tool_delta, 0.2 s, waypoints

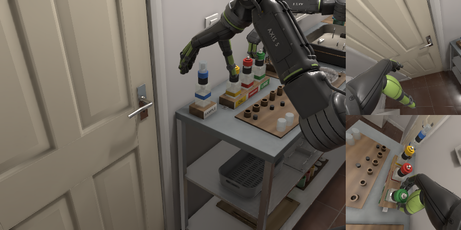R 368 671 1518, 19 98 10, -84 21 -50, 35, tips 15 22 124, 24 73 125, 6 72 125, -11 43 56, -22 42 51. L 75 388 798, 0 100 0, 91 0 -42, 96, tips 15 12 123, 21 -106 124, 4 -106 125, -13 -107 122, -28 -104 102. Base. Camera 831, -2 54 84, 100 4 0

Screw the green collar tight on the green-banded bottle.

R501500500499508540485t502512498i500493498m500493498r500500500l501499501 L500500500500500500500 B500500500
